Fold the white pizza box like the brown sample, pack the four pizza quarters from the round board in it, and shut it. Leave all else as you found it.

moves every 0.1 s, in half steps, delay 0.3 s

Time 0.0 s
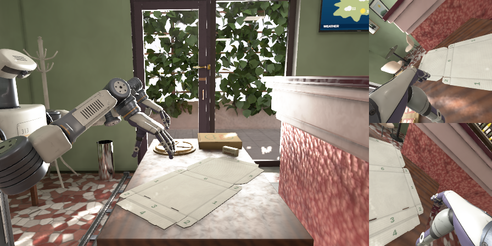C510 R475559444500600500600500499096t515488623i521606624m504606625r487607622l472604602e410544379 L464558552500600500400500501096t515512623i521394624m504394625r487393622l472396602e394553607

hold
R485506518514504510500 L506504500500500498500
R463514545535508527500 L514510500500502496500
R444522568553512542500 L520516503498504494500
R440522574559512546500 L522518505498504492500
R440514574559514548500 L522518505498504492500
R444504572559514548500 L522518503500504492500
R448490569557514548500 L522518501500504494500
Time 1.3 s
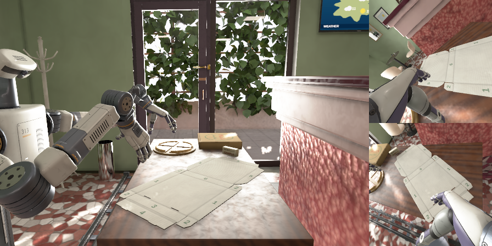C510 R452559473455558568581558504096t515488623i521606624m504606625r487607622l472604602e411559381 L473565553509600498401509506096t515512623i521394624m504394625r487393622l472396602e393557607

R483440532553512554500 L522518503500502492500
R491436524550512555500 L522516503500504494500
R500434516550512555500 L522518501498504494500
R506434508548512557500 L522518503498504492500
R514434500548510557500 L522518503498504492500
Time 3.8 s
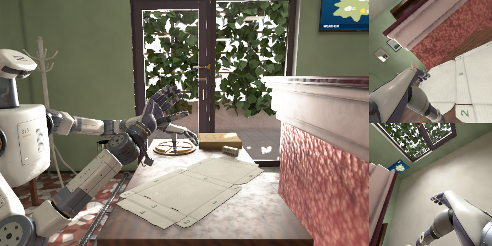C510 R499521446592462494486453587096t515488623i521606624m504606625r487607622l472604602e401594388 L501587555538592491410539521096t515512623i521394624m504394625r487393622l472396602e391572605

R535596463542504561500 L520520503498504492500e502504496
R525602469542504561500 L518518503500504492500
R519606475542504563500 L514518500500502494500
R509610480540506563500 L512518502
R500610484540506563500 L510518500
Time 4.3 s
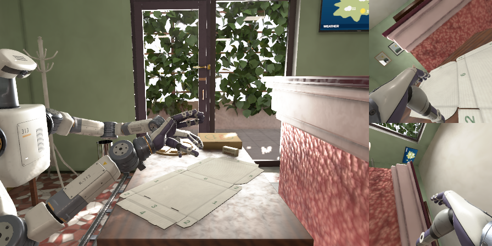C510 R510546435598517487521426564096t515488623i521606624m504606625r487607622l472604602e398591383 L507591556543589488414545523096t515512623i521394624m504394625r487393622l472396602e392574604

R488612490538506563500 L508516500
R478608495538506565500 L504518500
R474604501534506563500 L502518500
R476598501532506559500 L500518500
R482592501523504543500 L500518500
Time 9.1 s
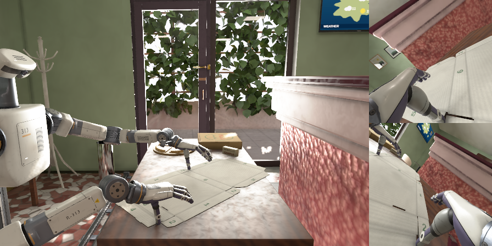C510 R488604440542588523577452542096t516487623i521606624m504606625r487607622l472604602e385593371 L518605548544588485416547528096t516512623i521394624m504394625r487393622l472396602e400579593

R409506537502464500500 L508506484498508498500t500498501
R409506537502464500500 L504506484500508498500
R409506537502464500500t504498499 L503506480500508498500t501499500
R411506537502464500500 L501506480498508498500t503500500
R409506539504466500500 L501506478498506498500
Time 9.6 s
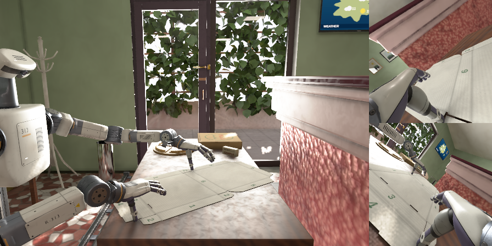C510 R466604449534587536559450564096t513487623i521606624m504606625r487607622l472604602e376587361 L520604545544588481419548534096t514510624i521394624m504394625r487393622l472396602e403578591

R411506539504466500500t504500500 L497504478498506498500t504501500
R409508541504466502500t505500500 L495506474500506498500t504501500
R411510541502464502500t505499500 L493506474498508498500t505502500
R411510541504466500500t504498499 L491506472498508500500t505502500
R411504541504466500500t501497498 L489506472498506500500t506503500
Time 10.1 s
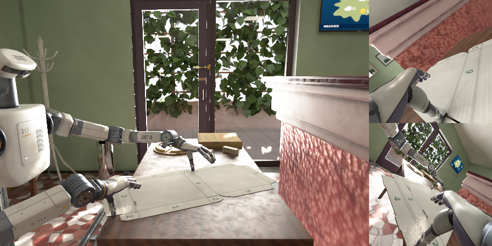C510 R443604458523586545537449578096t513486622i521606624m504606625r487607622l472604602e370585357 L520604541543587479421549538096t513510623i521394624m504394625r487393622l472396602e404578589

R413500542504466500500t500498499 L485506468498506500500
R413500542502464500500t500502502e508512510 L485506468498506498500
R423500538502468500500t499503503 L485508470498506498500t505503499e498502502
R441500528502476500500t497505502 L487508476498506498500
R455500523500482502500t497504501 L489508480
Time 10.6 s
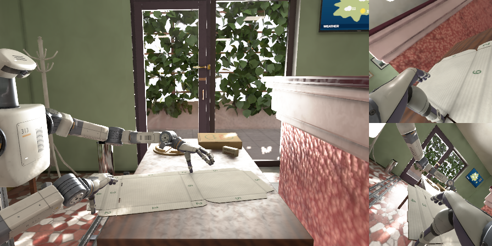C510 R420606468509585551514448584096t518482620i521606624m504606625r487607622l472604602e368588357 L518604534543587476424549543096t515511623i521394624m504394625r487393622l472396602e404579589

R461500521500484502500t497503501 L489508482498504500500
R470500517500486500500t498503501 L492508486
hold
Rt498502500 L498508496t506503500
hold
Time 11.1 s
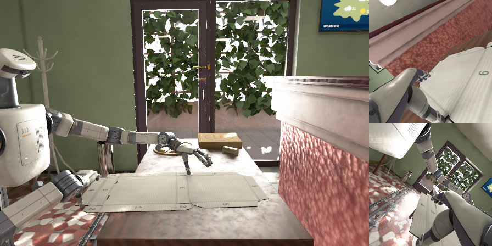C510 R405606476498585553496447585096t516487623i521606624m504606625r487607622l472604602e370590360 L515604529542587473427550546096t515512623i521394624m504394625r487393622l472396602e404579589

hold
Lt505503499
Rt500500501
Rt501500500
Rt501499500 Lt505503499
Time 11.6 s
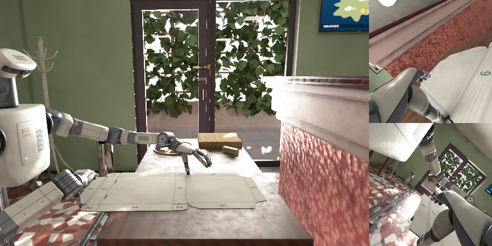C510 R403606477496585553493447585096t514489623i521606624m504606625r487607622l472604602e371591361 L514604528542587473427550547096t516512623i521394624m504394625r487393622l472396602e404579589

R500500500 Lt506503499
R500496500 L498504498
R500488500e500488500 L498494498e498490500
R502474500e500474500 L500480498t505503499e498476500
R500460500e498460500 L500462500e498462500
R500450500e500452500 L500450500t498500500e500454500
R498442500e502446498 L500440500t495498501e500446502
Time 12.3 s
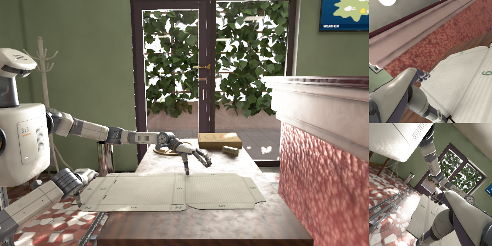C510 R403604477496585553493447585096t515487623i521606624m504606625r487607622l472604602e371590361 L514603528542587473427550547096t519513623i521394624m504394625r487393622l472396602e404579589

R500442500e504448498 L500442500t494498501e502446502
R500448500e502452500 L500448502e500452502
R500454500e500456500 L500454502e500456500
R500458500e498456500 L500458500e500456500
R500458500e498456500 L500458500e500456500
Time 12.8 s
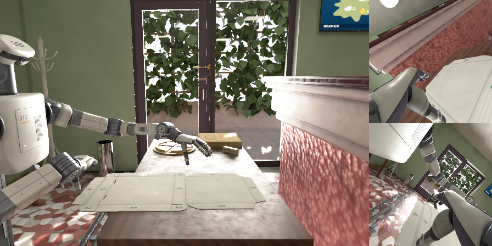C510 R403591477496585553493447585096t515487623i521606624m504606625r487607622l472604602e371579360 L514590528542586473427550546096t516513623i521394624m504394625r487393622l472396602e404567589

R500458500e498454500 L500456500e500456500
R500454500e500454500 L500452500e500454500
R500456500e500454500 L500456500e500454500
R500456500e500454500 L500456500e500454500
R500456500e500454500 L500456500e500454500
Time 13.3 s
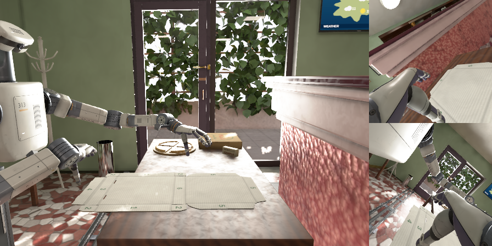C510 R403580477496585553493447585096t515487623i521606624m504606625r487607622l472604602e371567360 L514579528542586473427550546096t516513623i521394624m504394625r487393622l472396602e404556589

R500454500e500454500 L500454500e500454500
R500458500e498456500 L500458500e500456500
R500466500e496460500 L500466500e500460498
R500480500e496472500 L500480500e500472498
hold
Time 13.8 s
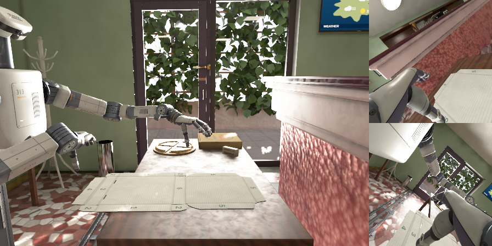C510 R403568477496585553493447585096t515487623i521606624m504606625r487607622l472604602e371556360 L514568528542586473427550546096t516513623i521394624m504394625r487393622l472396602e404545589

hold
hold
hold
hold
hold
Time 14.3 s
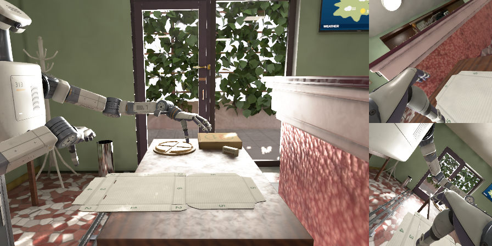C510 R403565477496585553493447585096t515487623i521606624m504606625r487607622l472604602e371550361 L514564528542587473427550546096t516513623i521394624m504394625r487393622l472396602e403539589

Li499500500m500504500
Li498500500m500524497r500516501l500505502
Li496500500m501550480r500543492l502529507
L500500500i495500500m502554456r502562465l506558491
Lm502533457r503547448l507558463
Lm501512475l505531455
Lm500503493l501507471
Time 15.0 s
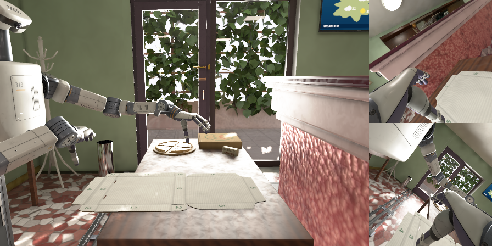C510 R403565477496585553493447585096t515487623i521606624m504606625r487607622l472604602e371550360 L514564528542586473427550546089t515512623i519394624m504422620r487414622l472406606e403539589

Lm500501495l500499488
Lr500499496l500500495
Ll500499496
Ri499500500m500496500 Ll500500498
Ri497500500m500476497r500484501l500495502 Lr500500499
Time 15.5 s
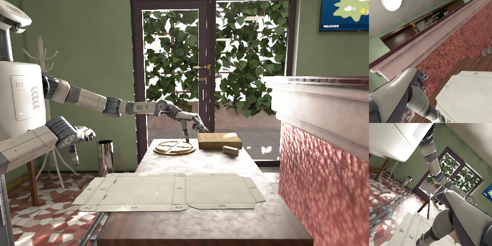C510 R403565477496585553493447585096t515487623i521606624m504606625r487607622l472604602e371550360 L514564528542586473427550546071t515513623i515396624m506457578r490461570l479462563e403539589

Ri496500499m501450480r500456492l502471507
Ri495500499m502446456r502438465l506442491
Rm502467457r503453448l507442463
Rm501488474r502480458l505469455
Rr501497481l501493468
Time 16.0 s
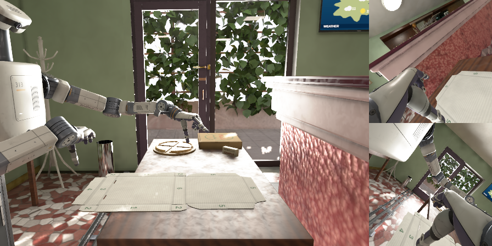C510 R403565477496585553493447585089t515488623i518605624m504578620r487586622l472594606e371550360 L514564528542586473427550546071t515513623i515396624m506456575r490460566l479461560e403539589

Rm500499495l500500490
Rr500500498l501500498
Rr500500498l501500498
Rr500500498
R506508496498504502500t500515501i500490500r500501498l500501498 L484508504502504502500t500489502i500511501
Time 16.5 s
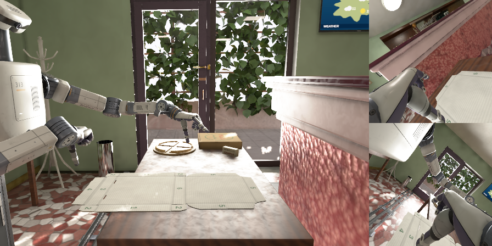C510 R403565477496585553493447585070t515488623i515602625m506544577r490539570l479538562e371550360 L514564528542586473427550546071t515513623i515396624m506456575r490460566l479461559e403539589

R520526487494510502500t500517500i500489500r500501498 L448526511504510504500t500488501i500512501
R531542477492514502500t500514497i500490499 L415542518508516506500t500487501i500512499
R535548475490516502500t500510492i500489488 L401548519508518506500t500491497i500511490
R537548473490516502500t501512484i501488482 L401546517508520506500t500490491i501513482
R537548473488516502500t501508488i501491485 L404548515508520506500t501487483i501509485
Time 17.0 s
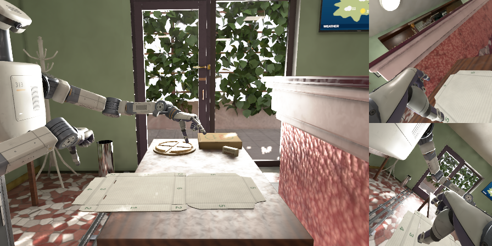C510 R404567475497586551496449586053t515500624i515593626m506544574r490540567l479539560e370550360 L510566528540587472428549549057t515504625i515406626m506456575r490460566l479461559e401539592

R537548473488518502500t500504492i500498493 L403550517508520508500i500502492
R537548475488518502500t500501499i500500501 L403550517508518508500t500496492i500501498
R535548475490516502500t500505498i500496499m500500498r500500498l500500498 L401548517508518508500t499500500e445488540
R537548473490516502500t499500500i500499499m500499500r499500500l500500499 L401548517508520508500t499497501i501505499m500500498r500500498l500499499e445484538
R537548473488516502500t500502500i501497498m500500499r500500499l500500499 L403548517508520508500t499499499i500501500m500500499r500500499l501500500
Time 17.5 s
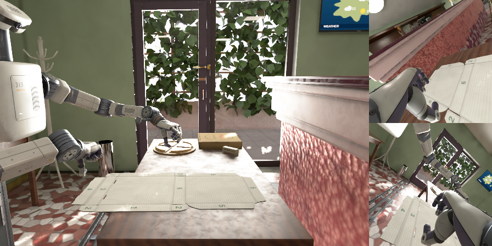C510 R414579469502590543509457590031t516515609i516578608m506544574r490540566l479539560e367549359 L486578533532591473434541563031t517485610i516422608m506456575r490460566l479461559e386541604

R537548473488518502500t500499499i500502500m500500501r500500501l500500501 L403548517506520508500i500499500m500500501
R537548475488518502500 L403548517506520508500t500500498m500500501r500500501l500500501
R537550475490516502500 L401548519508520508500
R535548477490516502500 L403548517508518506500
R535550477488518502500 L405550517508518506500
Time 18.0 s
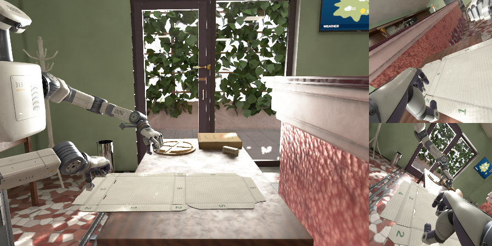C510 R423591462506594534523465591027t516517608i516575607m506544573r490540565l479539559e367550359 L461590537522594475443533575028t515483608i516424607m506456574r490460565l479461559e372538613

R529552481488518502500 L418554514508518508500
R518556487488516502500 L442562510508518508500
R508550494492512502500 L468558505506514506500
R504530498 L488536502
hold
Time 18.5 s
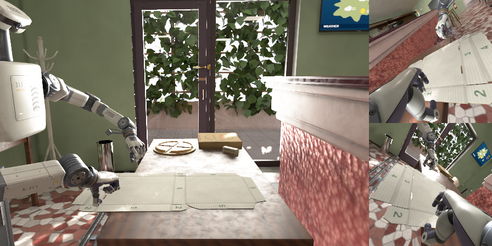C510 R432604456509597524537474589029t516517607i516577608m506544574r490540566l479539560e367553361 L437603542513597479454525585028t516483607i516423607m506456574r490460566l479461560e361534619

hold
hold
hold
R498512500512500494500 L500512500488502496500
R494524498524500489500 L496524500476502489500
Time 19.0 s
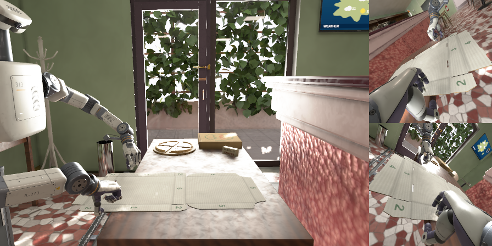C510 R433610455509598520542478588029t516517607i516577608m506544574r490540566l479539560e367556363 L433610542509598480459522589028t516483607i516423607m506456574r490460566l479461560e360537618

R492532494530500485500 L494532500468500485500
R494528496528500485500 L494528496470498485500e466550483
R498522508518502491500e480520509 L496522486480498491500e480538483
R501514522e504512512 L499516476e500522488
R503506538496500502500e532500511 L501508464502500500500
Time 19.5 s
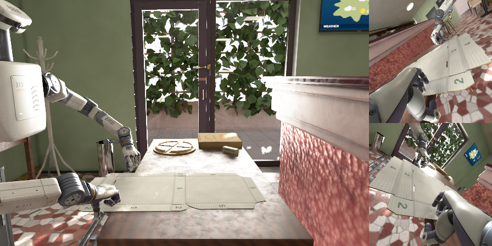C510 R432613455513594530540467585029t516517607i516577608m506544574r490540566l479539560e362557362 L433613542513595471461532586028t516483607i516423607m506456574r490460566l479461560e356542616

R501504544490498506500e544496511 L501504458510500504500
R499500534480498509500e548492509 L501500466522500509500
R500500516470498513500e542496513 L501500482532502515500
R502502502464500517500e535502519 L500500496536500517500
R502506502463502519500 L500504498536500517500
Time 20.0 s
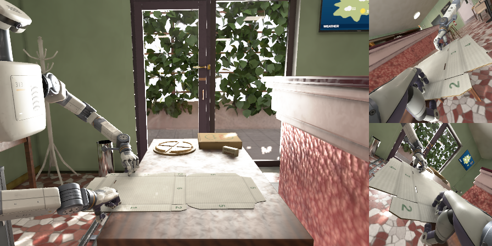C510 R432617461517591537539459583029t516517607i516577608m506544574r490540566l479539560e364559364 L432617535517591462462541583028t516483607i516423607m506456574r490460566l479461560e357547614

R502506502463502519500 L500504498536500517500i499499503
R502506500461500519500i499501503 L500504498539500519500
R502504500459500519500i499501504 L500502500539500519500i499498504
R502502500457500521500i499502504 L500502500541500519500t500499499i499497505
R500502500457500521500t500503499i500499503m500500499r500500499l500500499 L500502498541500519500
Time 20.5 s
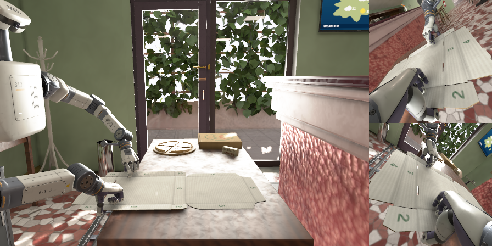C510 R432616463505599512542487590029t516516607i517577604m506544574r490540566l479539560e374559369 L432616533505599488459513590029t516484607i517424605m506456574r490460566l479461560e370537614

R502502502457500521500t500505499i500498503m500500497r500500497l501500497 L502500498543500521500i499496506
R506500504457500523500 L504500494543502521500t499498498
R510498508457498523500t499505498m500500497r500500497l501500497 L510498492543502521500i498494506
R520498513459498523500m500500497r500500497l500500498 L520498487541500521500t498498497
R527498519461500521500m500500497l500500498 L531498481539500519500i498491505
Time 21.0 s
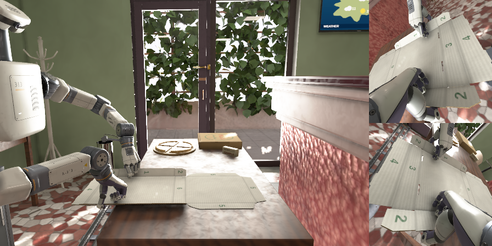C510 R432614463492598482542519588029t517516608i517575604m506544573r490540565l479539558e386559378 L432614533492598518458481589028t517484608i517425605m506456574r490460566l479461560e381538609

R535498523465500519500m500500497r500500497l500500498 L537500475534502517500i498490504
R535500527474500515500t499503497i499505502m500500497r500501498l500501498 L537502471526502515500t498498497i498489503
R535502531484498512500t499503498m500500499r500502499l500501500 L535504469518502513500t499498497i498486502e554502440
R535504533490498508500t499502498m500500502r500501501l500500501 L533508467i498485501
R535506533i498509503m500500503r500500503l500499502 L535510465t499498497i498484501
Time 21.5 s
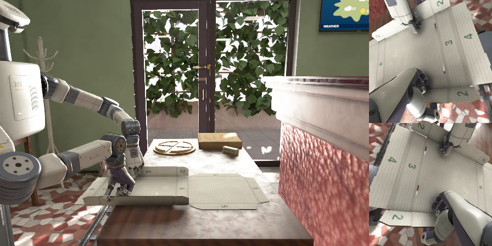C510 R436611464479587455538549578025t517516609i518568605m506544568r490540560l479540555e401557394 L436611531481587545463451579026t516484608i517429609m506456574r490460566l479461560e396540597

R533508533500498502500m500500503l501499502 L533512465500502504500t499499497i498484500
R531510535508500500500t500502498m500500503r500500503l501500502 L531514465494502500500i498484500
R531514535512500496500l500500502 L529518465488500498500
R527516535518498495500t500502498m500500502 L525520463482500495500i498487500
R521518531522498491500r500500501l500500501 L519522467478502493500
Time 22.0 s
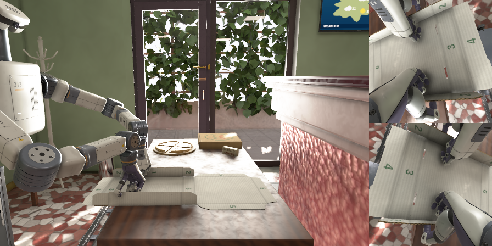C510 R443610470477583450537555575025t516516609i517568605m506544569r490541562l479539556e407555405 L444610526478584550465445576026t516483606i516426609m506456574r490460566l479461560e404540587

R513518522518500495500 L513522474484502496500i499490500
Ri499505501m500500501 Lt500500498i499492501
R506516510r500500501l500500501
Li499494502
hold
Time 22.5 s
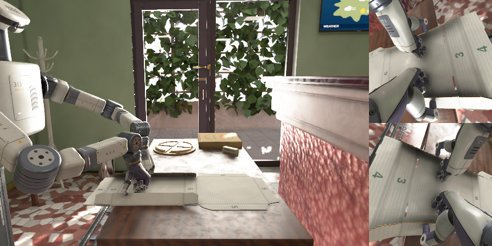C510 R448611476483591463540541582032t518512609i516574607m506544572r490541564l479540558e406557405 L449611519485592537462460583030t516483606i516420607m506456574r490460566l479461560e403543587

R502514502 L504500506i499495502
R498512492500500502500 L509470530
R493510482498500502500 L525450545496500498500t500500498i499497501
R489508476496500504500 L545452541488498488500i501505499
R487508472t498504499i500499500m500500499r500500499l501500499 L559470528483496479500i501507499
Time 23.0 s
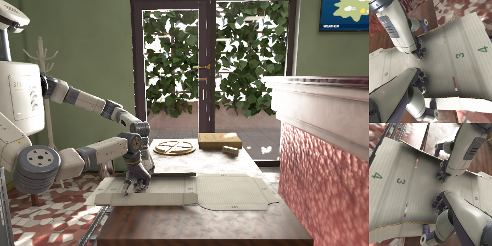C510 R448611477483591463540541582033t517512609i516575607m506544573r490541565l478539559e406557405 L449611519485592537462460584031t516483607i515418608m506456574r490460566l479461560e403543587

R489506472496500504500 L577482522479496473500t500502500i501506499
R493506476t500501500 L586488518479496471500t500502501e490498512
R496506484 L590492519477496471500
R500506490498500504500 L590492519477496469500
R502506492496500504500 L590494519477496469500
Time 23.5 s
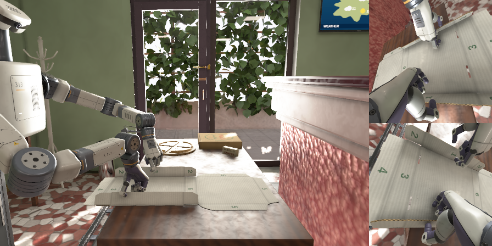C510 R447611471482590462540543581028t515517607i516576607m506544572r490541564l479539558e404557401 L461602527496596527456474586028t516482606i516421608m506456574r490460566l479461560e399539594

R506508492496498504500i500501501 L590492517477496469500
R508508492496498504500m500500501 L590494517477496469500
R516510492494500504500r500500501l500500501 L590494517477496469500
R524514493492500506500 L592496519479494469500
R530516495490500506500 L592496517477494469500
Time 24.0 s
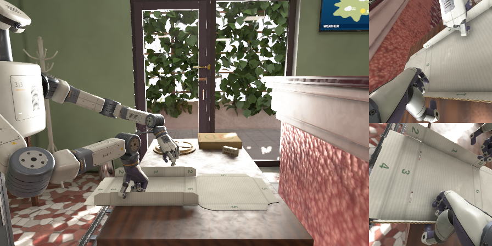C510 R447611469481589460539545580028t516517607i516575607m506544572r491541564l479539558e404556400 L485599531520598508450503587029t516483607i516422608m506456574r490460566l479461560e398541594

R532518495490502508500 L594498517477496469500
R528520495490502506500 L574500514483498473500
R518520493t500500499 L542504507492498486500
hold
Ri498506502
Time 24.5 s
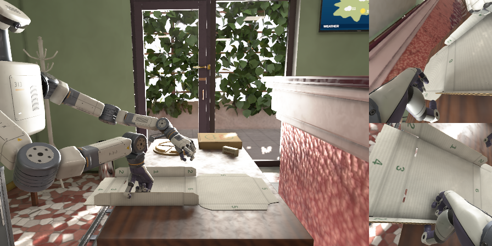C510 R452611468479587456538549579026t516517607i518571606m506544573r491541565l479539559e407554404 L507597535544589491452533581029t516483607i516422608m506456574r490460566l479461560e401549585

hold
hold
hold
L506506498
L508508498
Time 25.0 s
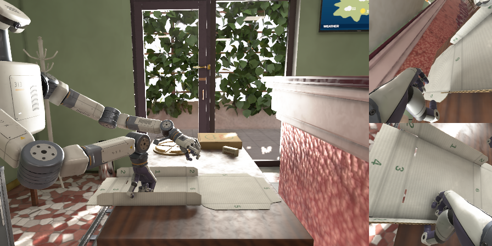C510 R454611468479587455538549578026t516516607i518570606m506544573r491541565l479539559e408554406 L512597536550586488453538580029t516483607i516422608m506456574r490460566l479461560e402552581

hold
hold
hold
L510538498
L514568496500498500500
L514570484
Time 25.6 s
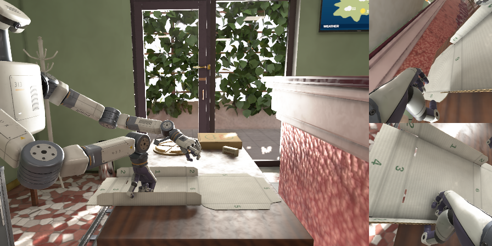C510 R454611468479587455538549579026t516516607i518570606m506544573r491541565l479539559e408554406 L513597536550586488453538580029t516483607i516422608m506456574r490460566l479461560e402552580

L517536472
L517514454
L518502442e521492471
L512494432e517490480
L504488434e512490494
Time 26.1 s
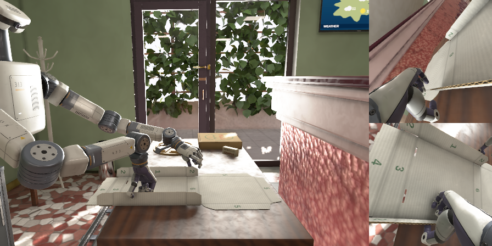C510 R454611468479587455537549579026t516516607i518570605m506544573r491541565l479539559e408554405 L515607533550586488453539579029t516483607i516422608m506456574r490460566l479461560e404556572

L496486430
L490484436
L473488451t501500500
L455496473
L444506500
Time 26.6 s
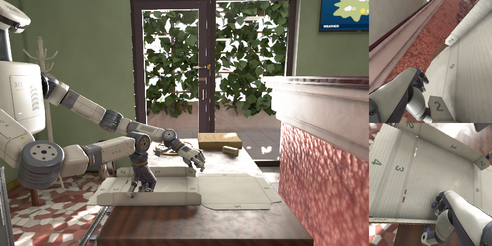C510 R454611468479587455538549578026t516516607i518570605m506544573r491541565l479539559e408554405 L516605518550586489453538579029t515484607i516422608m506456574r490460566l479461560e407554567

L443514520t502500500
L455520541
L471514547
L489478526
L498436498t500501499e505464530
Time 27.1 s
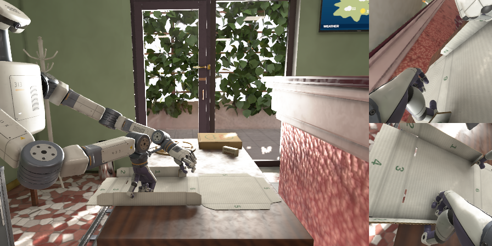C510 R454611468479587455538549578026t516516607i518570605m506544573r491541565l479539559e408554406 L505603513551585489453538579029t516483607i516422608m506456574r490460566l479461560e403553578

L486434488498504504500
L462462501496508508500t499500500
L431492518492514510500
L411502527490518512500
L399508531490520514500
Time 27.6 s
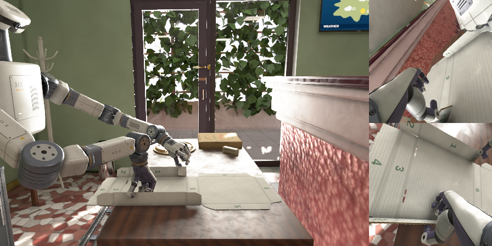C510 R454611468479587455538549579026t516516607i518570605m506544573r491541565l479539559e408554405 L499595517550586488453539579029t517483607i516422608m506456574r490460566l479461560e399548588

L393510531490522514500
L395510531490520514500
L395510531490520514500
L395508531490520514500
L395508531490522514500e431484540
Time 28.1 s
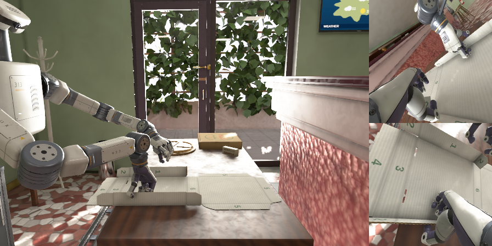C510 R454611468479587455538549578026t516516607i518570605m506544573r491541565l479539559e408554405 L476594523539588475461541583029t516483607i516422608m506456574r490460566l479461560e385547602

L395508531490522514500e433478538
L397510531490522514500e437476534
Re506496506 L399514529490520514500
L411520527492518514500
L446538516494512510500
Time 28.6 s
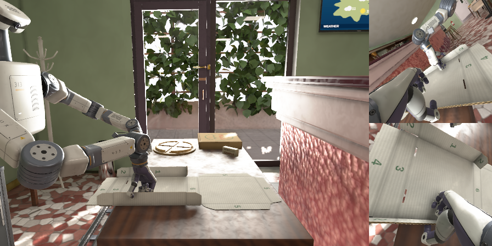C510 R454611468479587455538549578026t516516607i518571605m506544573r491541565l479539559e408554406 L451595529526589463470544585029t516483607i516422608m506456574r490460566l479461560e367544613

L478556505
L496554488
L499538472
L493518454
L492504440
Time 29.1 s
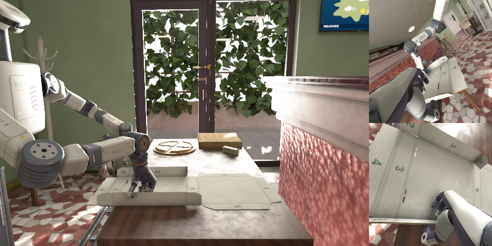C510 R454611468479587455538549578026t516516607i518570605m506544573r491541565l479539559e409553405 L429602535513588454478548585029t516483607i516422608m506456574r490460566l479461560e357542616

L502492434
L518486434e538510485
L538484441
L551486451
L561488458
